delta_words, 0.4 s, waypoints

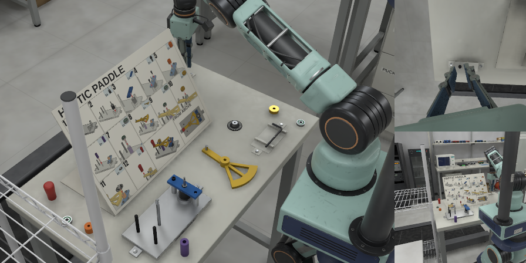R -38 947 1299, 0 100 0, -31 0 -95, 24. Base. Camera 1008, 0 69 72, 100 0 0

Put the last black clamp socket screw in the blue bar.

R down 21 away 1 tipaway 1
